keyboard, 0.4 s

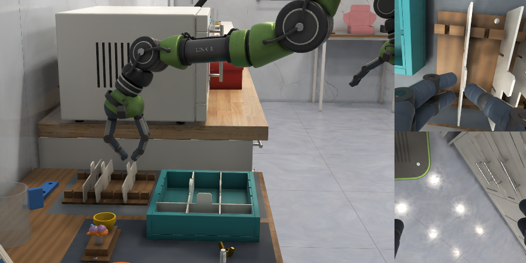R 495 279 1482, -28 94 19, -77 -34 54, 126, tips 0 -75 146, 12 74 147, -12 74 147. L -155 378 1233, 8 100 0, -100 8 4, 9, tips 0 14 145, 12 -12 147, -12 -12 146. Base. Camera 470, 0 25 97, 100 -1 0

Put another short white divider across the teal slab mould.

L> a2 f19
